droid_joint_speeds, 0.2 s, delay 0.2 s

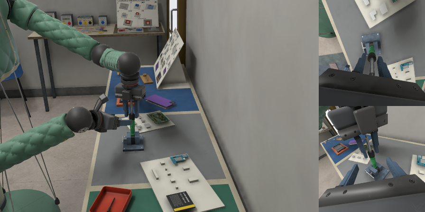R joints 2 34 1 115 81 -59 136, 703 -297 143, 54 76 -37, 81 -58 0, 80. L joints 60 0 -68 82 -124 104 145, 741 -244 141, 0 0 -100, 96 -28 0, 33. Torso joints 780. Base. Camera 902 -1485 743, -4 91 -42, 100 3 -2

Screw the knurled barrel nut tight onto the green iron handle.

[0.00, 0.00, 0.00, 0.00, 0.00, 0.00, 0.00, 0.27, 0.00, 0.00, 0.00, 0.00, 0.00, 0.00, 0.00, 1.00, 0.000, 0.000, 0.000, 0.00]
